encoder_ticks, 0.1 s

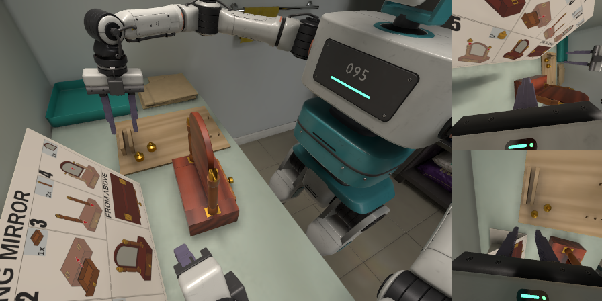R joints 96 41 -93 65 -87 85 -63, 608 -310 973, 12 4 -99, -99 4 -12, 46. L joints 46 18 -15 76 -104 96 30, 565 92 958, 7 -78 -62, 5 -62 79, 0. Torso joints 364. Base. Camera 576 244 1367, -35 -62 -70, -89 45 6
3145,2511,984,2793,1063,3020,1332,46,2569,2257,1881,2912,867,3139,2394,0,364,0,0,2048

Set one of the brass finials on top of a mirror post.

3089,2504,967,2751,1055,2999,1324,46,2570,2257,1881,2912,867,3139,2394,0,364,0,0,2048
